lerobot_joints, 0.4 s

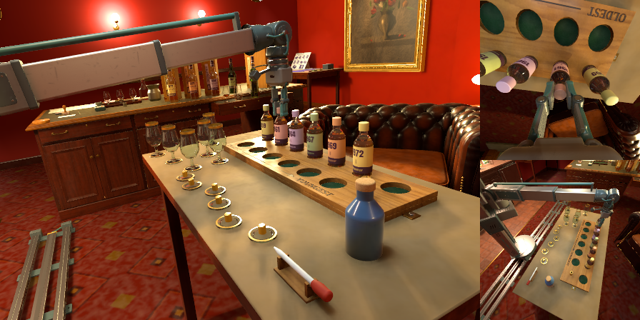R joints 48 96 261 246 0 -96 -6, 692 -715 133, 0 0 -100, 67 74 0, 19. Torso joints 575. Base. Camera -310 -791 309, 93 21 -31, 19 -98 -9
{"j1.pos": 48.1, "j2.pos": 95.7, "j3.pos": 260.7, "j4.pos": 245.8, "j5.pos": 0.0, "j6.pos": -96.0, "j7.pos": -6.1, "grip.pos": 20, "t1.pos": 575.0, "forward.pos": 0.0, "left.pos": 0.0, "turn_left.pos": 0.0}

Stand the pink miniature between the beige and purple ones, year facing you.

{"j1.pos": 48.1, "j2.pos": 95.7, "j3.pos": 260.7, "j4.pos": 245.7, "j5.pos": 0.0, "j6.pos": -96.0, "j7.pos": -6.1, "grip.pos": 41, "t1.pos": 575.0, "forward.pos": 0.1, "left.pos": 0.0, "turn_left.pos": 0.0}
